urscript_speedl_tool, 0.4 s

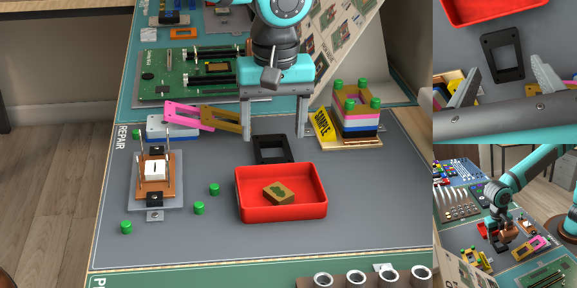R 75 457 736, 0 100 0, -100 0 -6, 74. Camera 506, -2 55 84, 100 3 0

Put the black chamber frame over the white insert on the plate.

speedl(in_tool([0.000, 0.000, 0.002, 0.00, 0.00, 0.00]), a=5)
rq_move(84)
